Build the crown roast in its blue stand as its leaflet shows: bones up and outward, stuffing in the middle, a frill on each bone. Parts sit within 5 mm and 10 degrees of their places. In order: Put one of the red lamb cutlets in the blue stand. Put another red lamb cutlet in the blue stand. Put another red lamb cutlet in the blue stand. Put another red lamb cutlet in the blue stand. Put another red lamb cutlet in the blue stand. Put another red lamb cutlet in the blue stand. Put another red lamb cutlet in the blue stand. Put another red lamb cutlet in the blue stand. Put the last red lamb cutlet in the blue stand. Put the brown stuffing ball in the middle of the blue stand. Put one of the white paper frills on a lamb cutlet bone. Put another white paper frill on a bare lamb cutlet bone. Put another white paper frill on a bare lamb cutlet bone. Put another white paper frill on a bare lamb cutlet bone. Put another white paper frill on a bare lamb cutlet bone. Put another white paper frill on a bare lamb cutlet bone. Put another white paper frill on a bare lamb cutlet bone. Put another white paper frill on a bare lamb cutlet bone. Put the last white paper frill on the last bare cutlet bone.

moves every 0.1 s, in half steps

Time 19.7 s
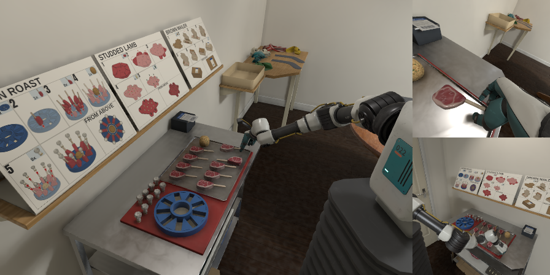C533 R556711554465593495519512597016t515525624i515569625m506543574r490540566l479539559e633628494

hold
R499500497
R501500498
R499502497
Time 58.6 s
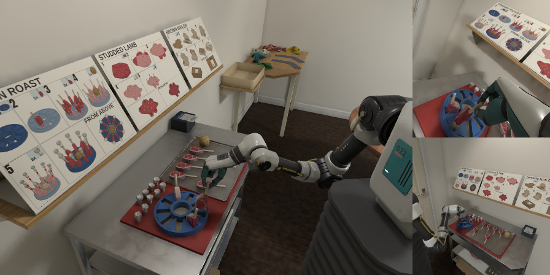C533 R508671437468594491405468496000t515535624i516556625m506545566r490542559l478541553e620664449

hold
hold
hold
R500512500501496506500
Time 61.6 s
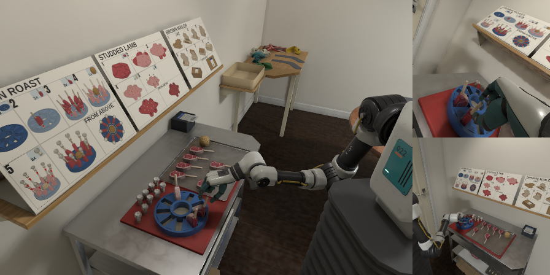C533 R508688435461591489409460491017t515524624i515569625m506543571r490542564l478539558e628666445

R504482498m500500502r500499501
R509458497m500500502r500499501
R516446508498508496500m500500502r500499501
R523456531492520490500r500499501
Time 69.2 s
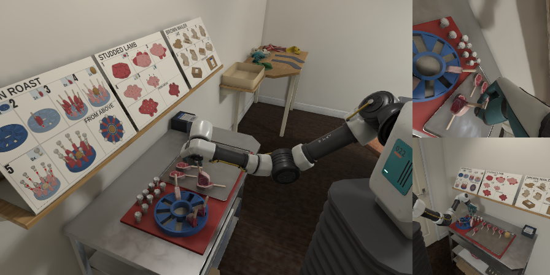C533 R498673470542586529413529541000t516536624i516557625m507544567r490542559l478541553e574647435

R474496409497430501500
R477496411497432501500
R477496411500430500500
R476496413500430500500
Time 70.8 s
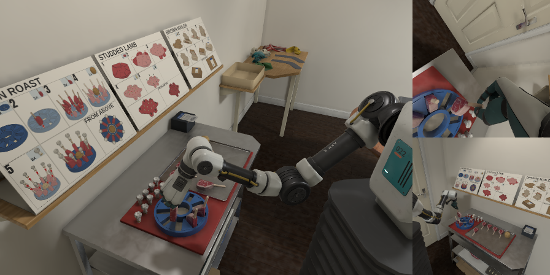C533 R479671416471586542459529413000t516536624i516557625m507544567r490542559l478541553e574647412

hold
hold
hold
hold
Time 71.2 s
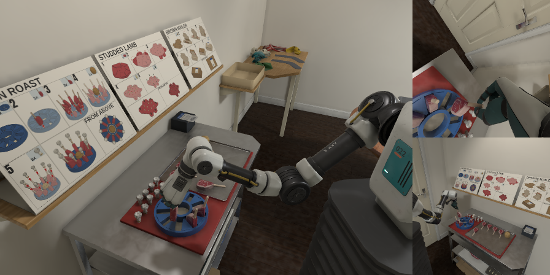C533 R479672416471586542459529413000t516536624i516557625m507544567r490542559l478541553e574647412

R504496498
hold
hold
hold
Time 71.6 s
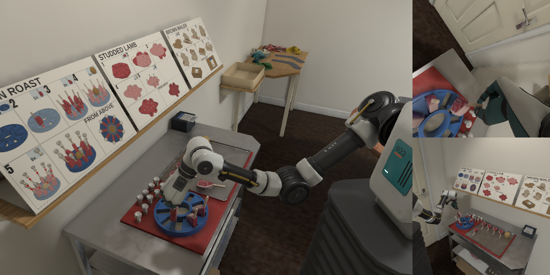C533 R479672416471586542459529414000t516536624i516557625m507544567r490542559l478541553e574647412

R510512495504496498500
R518528490508494495500
R522542488510494495500
R518538490509494497500
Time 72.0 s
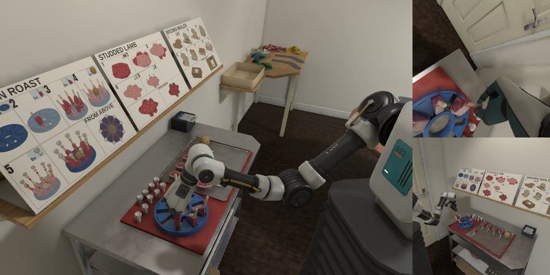C533 R482678414472585546463534414000t516536624i516557625m507544567r490542559l478541553e576649410

R513526494
hold
hold
hold
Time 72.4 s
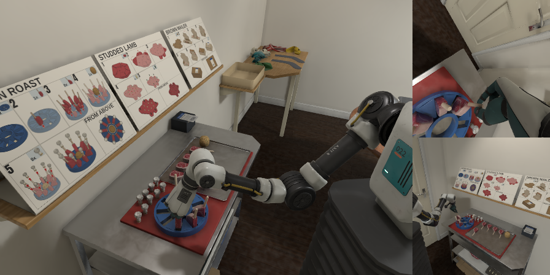C533 R483681414472584546464536414000t516536624i516557625m507544567r490542559l478541553e578650409

hold
R502494497503498499500
R501496496504498498500
R501510496
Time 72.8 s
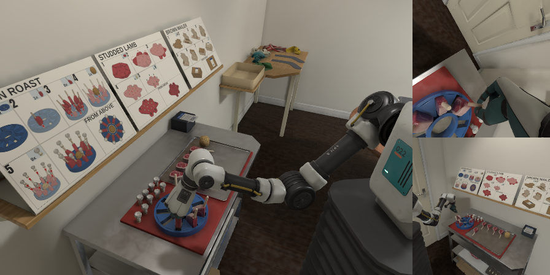C533 R483681414472584547465537414000t516536624i516557625m507544567r490542559l478541553e577649409

R501524498
R497528501
R493522503
R492514502
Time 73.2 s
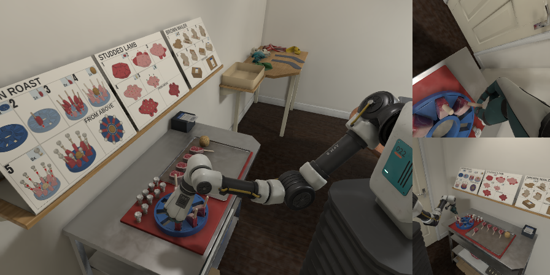C533 R482686414473584547465537414000t516536624i516557625m507544567r490542559l478541553e577650409

R494508501
hold
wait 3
R501500498t499503499
Rt500501500i500499500
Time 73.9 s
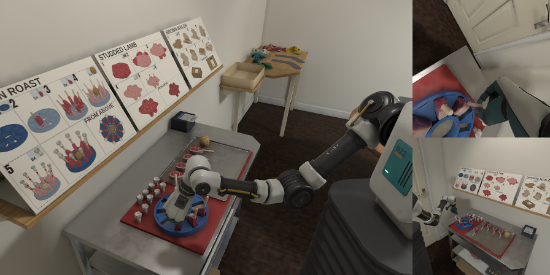C533 R481688415473584547465537414000t515536624i516557625m507544567r490542559l478541553e577649410

Rt500499500i500501500
Rt501497500i500504500
Rt501495500i500506500
R503496499t500489500i499511500m500499503r500499503l500500502
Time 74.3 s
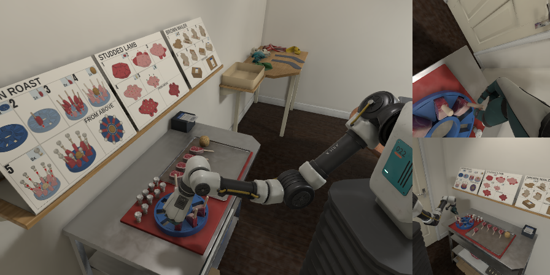C533 R481688415473584547465537414006t516532624i516562625m507544567r490542559l478541553e577649409

Rt500491500m500499505r500498503l500500503
Rt499495500m500500505r500498504l501498505
Rm500499503r500499503l501498503
Rm499500502l501499503
Rm499500502r500500502
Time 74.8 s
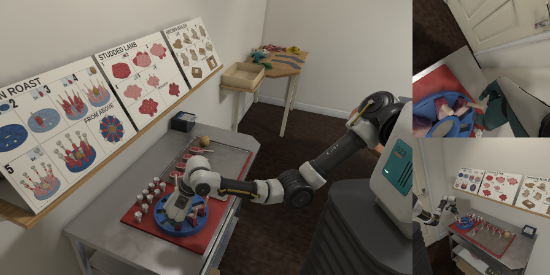C533 R481688415473584547465537414016t515525624i516569625m506543573r490539564l479539559e577649410

hold
R502490497r500501502
R501470491
R504448491
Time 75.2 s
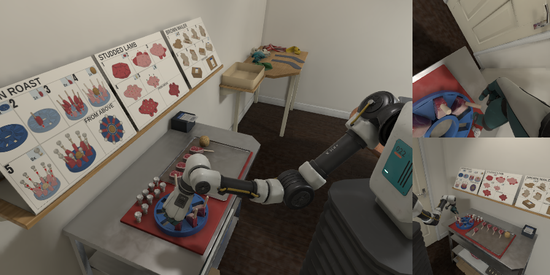C533 R481684414472584547465537414017t515525624i516569625m506543574r490540566l479539559e577649409

R515444510497498501500
R528456537491498499500
R545484574487496498500
R555506598485496497500
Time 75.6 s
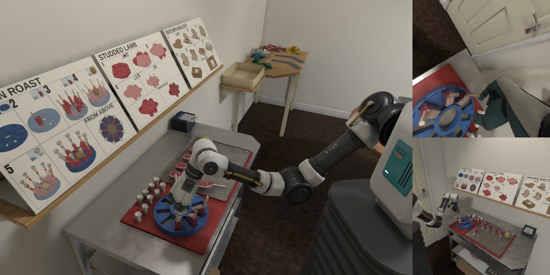C533 R486678421472586543467533412017t515525624i516570625m506543574r490540566l479539559e579651417

R562522607485494497500
R563526608485492497500
R565530605487490498500
R566532600488490497500
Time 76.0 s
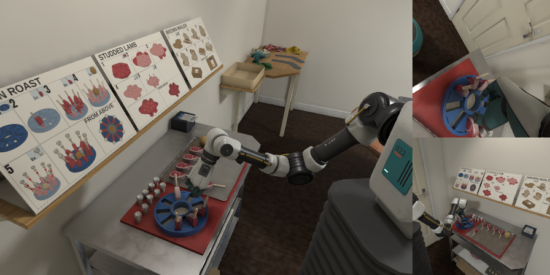C533 R500685445471590531473523407017t515525624i516570625m506543574r490540566l479539559e591656444

R569534600489490498500
R570532598489490498500
R573534597491490499500
R571536596490492501500
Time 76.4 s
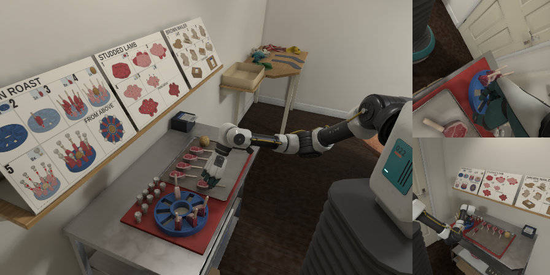C533 R513691463470592524479518404017t515525624i516570625m506543574r490540566l479539559e608649472

R570542591490494501500
R563546579492496502500
R544552553
R521552526
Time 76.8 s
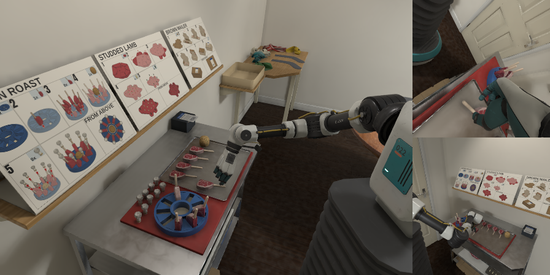C533 R525701479468593518482513402017t515525624i516570625m506543574r490540566l479539559e619636487

R507534504
R501512498
hold
hold
hold
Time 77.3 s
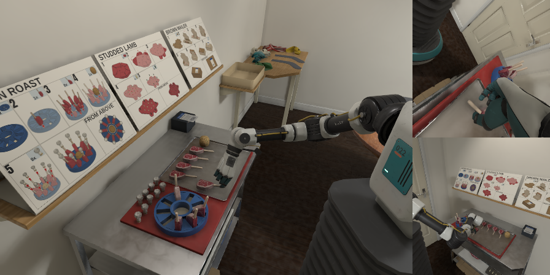C533 R526706480468593518482513402017t515525624i516570625m506543574r490540566l479539559e619639485

hold
R499496497
R498496496
hold
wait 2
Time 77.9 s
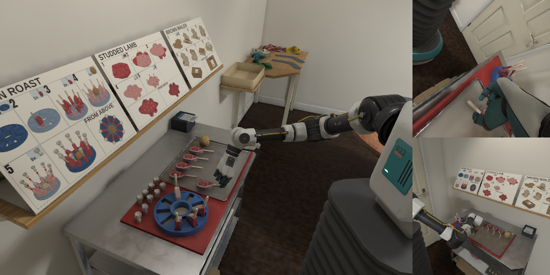C533 R526706480468593518482513402017t515525624i516570625m506543574r490540566l479539559e619639485

R501514498t500505500i499495500
R501530498500498500500
R501532498t500505500i500495500
R498520499500500500500t500504500i501494500
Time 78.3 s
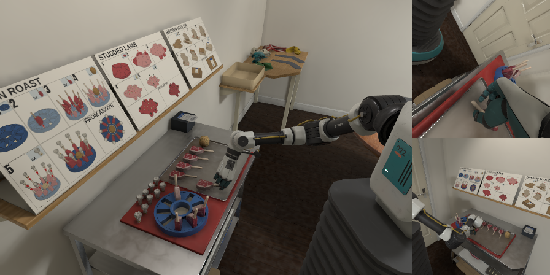C533 R526711480468593517483512402010t515529624i515565626m506543574r490540566l479539559e618642482

R499508497t500504500
R503504499t500504500i500495500
Rt500504500i500495500
Rt500505500i501494500
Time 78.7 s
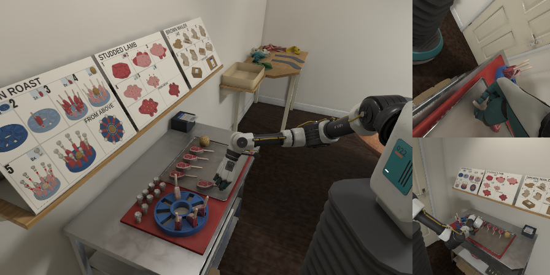C533 R525712479468593517483512402003t515534625i515560626m506543574r490540566l479539559e618643481

Rt500505500i501494500
Rt500505500i501493500
Rt500504499i501494498
Rt501510496i502488495m500500498r500500498l500500498
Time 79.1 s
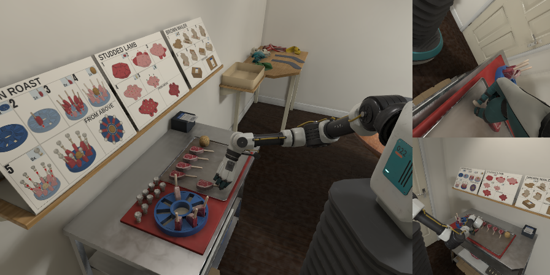C533 R526712479468593517483512402000t515536625i516557627m506543574r490540566l479539559e618643481

R502504501t502517493i504482492m501500497r500500497
Rt502518493i503483493r500500497l501500497
Ri503483493m500500497r500500497
R503498499504500498500t501514495i501486494m500500497r500500497l501501498
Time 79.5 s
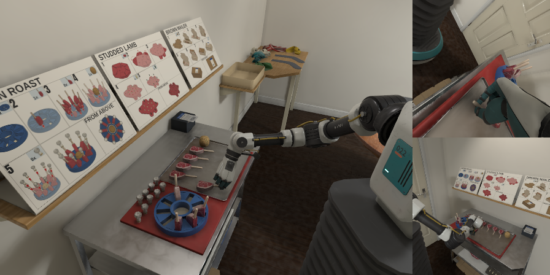C533 R525712480468593517483512402000t515537624i517555626m507544571r490540563l479539556e618643481

R501488498508500498500t502511496i501488496m500500497r500500497l500500498
R494468501508498498500t501510497i499490497m500500497r500500497l500500498
R482438505506494499500t502506498i500494498m500500497l500500498
R464420515498490499500t502504499i500496499r500501498
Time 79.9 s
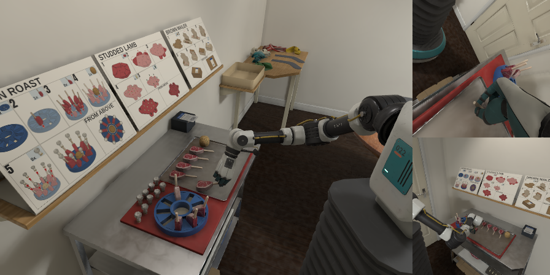C533 R524706481469593521485517403000t514537624i517556626m506544567r490540559l479540554e617641483

R443414525484486502500r500502500l500501500
R434426531477486502500m500500501
R441450528477490502500t501506498i500495498l500500501
R450470522480492501500
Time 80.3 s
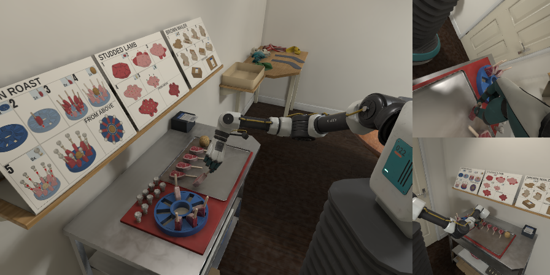C533 R514693486467594508492506400000t516536624i516556626m506544566r490542559l479541554e601636482

R454474520480494501500
R461452515483494501500
R472422510486496500500
R482416495480508494500t501505499m500500501r500499501
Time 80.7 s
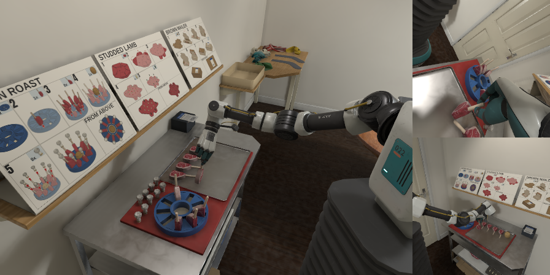C533 R503683489466594492497490400000t516537624i516556626m506544567r490542559l478540554e585629477

R492436476469526485500
R498464456468538484500
R501478443477542487500
R505482434482540491500
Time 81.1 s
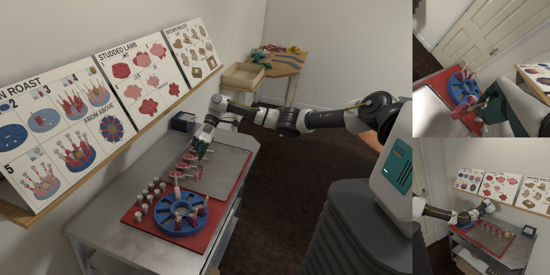C533 R502674482472594481473473407000t516536624i516557626m506544568r490541560l479540554e590629481

R506484428487538494500
R509488424494540498500
R511492421499540502500
R514492421499540502500t500506498i501494498
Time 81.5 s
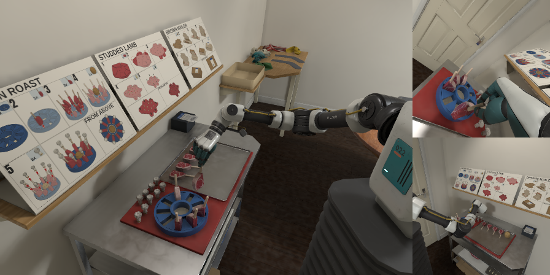C533 R503672467469594484448470420000t516536624i516557626m506544568r490541560l479540554e607632487

R514492423498540503500m500500499r499501499
R515490433498534503500
R512492453498524503500
R506494476499512502500
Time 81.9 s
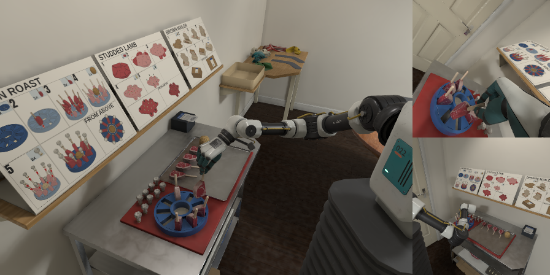C533 R505671455465593491433468433000t516537624i516557626m507544567r490542560l478540554e616638486

hold
hold
R499498497
hold
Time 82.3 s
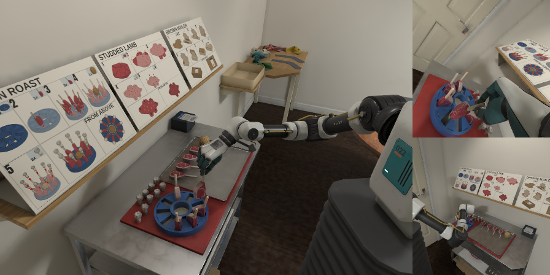C533 R505671454464593491431468436000t516537624i516557626m507544567r490542560l478540554e617639485

hold
hold
R497512501499496502500
R493528503498492503500
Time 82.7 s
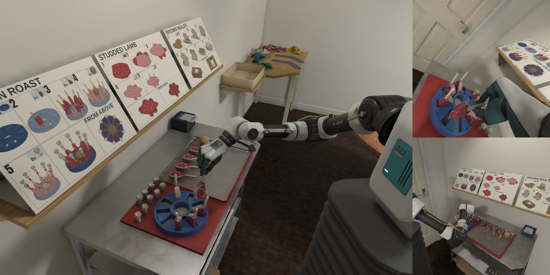C533 R505672454464593491431467435000t516537624i516557626m507544567r490542560l478540554e617639484

R492538502498490503500
R493540500499490502500
R497540501
R501536498
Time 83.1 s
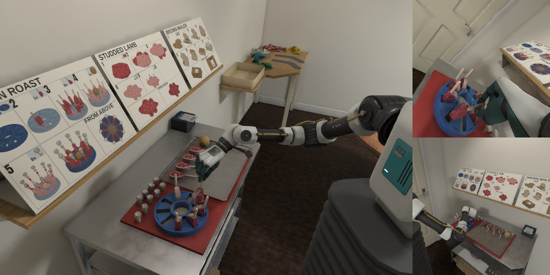C533 R503681455464592488436466431000t516537624i516557626m507544567r490542560l478540554e615643480

R507530493
R512522489
R513516487
R509508489
